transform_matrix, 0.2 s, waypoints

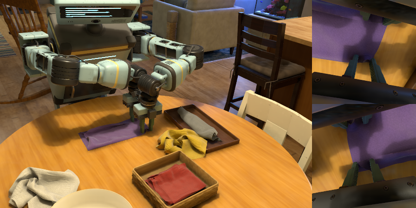R 396 88 14, 6 0 -100, 0 -100 0, 30. L 493 85 14, -5 0 -100, 0 100 0, 30. Base. Camera 1450 -469 717, -75 47 -47, 51 86 5
right matrix: 0.998 0.005 0.058 0.396 0.005 -1.000 -0.003 0.088 0.058 0.003 -0.998 0.014; gripper: 0.030
left matrix: -0.999 0.000 -0.050 0.493 0.001 1.000 -0.003 0.085 0.050 -0.003 -0.999 0.014; gripper: 0.030
base: 0.000 0.000 0.000

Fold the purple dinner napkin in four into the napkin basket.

right matrix: 0.998 0.005 0.056 0.396 0.005 -1.000 -0.003 0.088 0.056 0.003 -0.998 0.010
left matrix: -0.999 0.001 -0.051 0.493 0.001 1.000 -0.004 0.085 0.051 -0.004 -0.999 0.010
